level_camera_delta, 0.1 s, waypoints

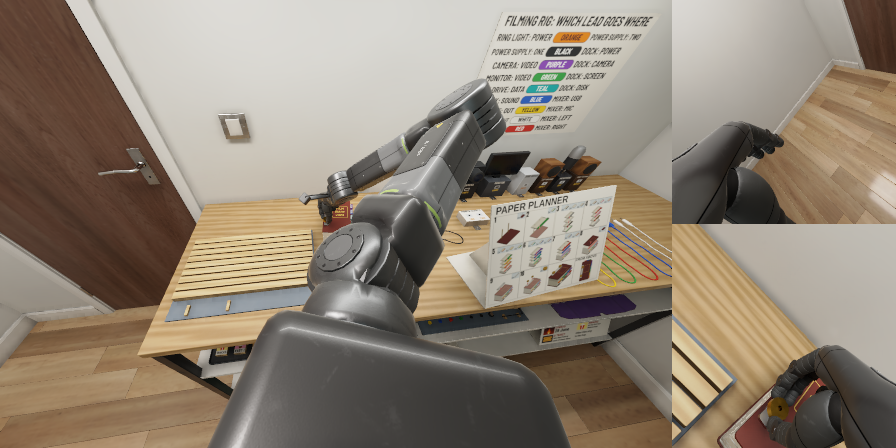R -29 536 588, 0 100 0, -34 0 94, 17, tips 15 30 124, 24 62 125, 6 63 124, -10 40 65, -21 39 59. L -348 108 -353, 0 100 0, 97 0 -22, 96, tips 15 12 123, 21 -106 124, 4 -106 125, -13 -107 122, -28 -104 102. Base. Head -77 44. Camera 623, 1 69 72, 100 -1 0

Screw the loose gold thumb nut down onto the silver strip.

R500499500500573500485t503519494i498490497m500493498r500500496l501500497 L500500500500500500500 B500500500 E501500
